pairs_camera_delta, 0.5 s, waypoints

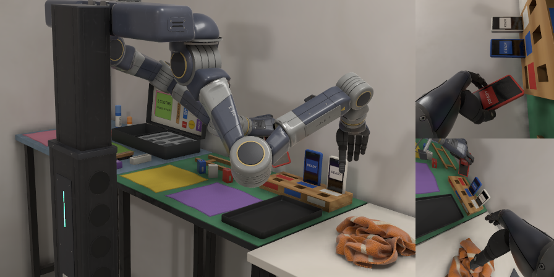R 355 62 1484, -2 97 25, 30 -23 92, 96, tips 15 -12 123, 21 106 124, 4 106 125, -13 107 122, -28 104 102. L 224 5 1907, 38 34 86, -91 27 30, 58, tips 16 -10 124, 24 -83 125, 6 -83 125, -10 -43 56, -22 -42 51. Base. Camera 628, 2 -97 -25

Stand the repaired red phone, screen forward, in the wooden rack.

R: position x=+0 y=+0 z=+0 thumb thumb_x=+0 thumb_y=+0 thumb_z=+0 | L: position x=+29 y=+9 z=-26 rotation rx=+18.8 ry=+19.0 rz=+9.8 grip=-15 thumb thumb_x=+2 thumb_y=-35 thumb_z=-8 index index_x=-1 index_y=+17 index_z=-2 middle middle_x=-1 middle_y=+19 middle_z=-4 ring ring_x=+0 ring_y=+0 ring_z=+0 little little_x=+1 little_y=+1 little_z=+1 | base forward=+0 left=+0 turn_left=+0.0
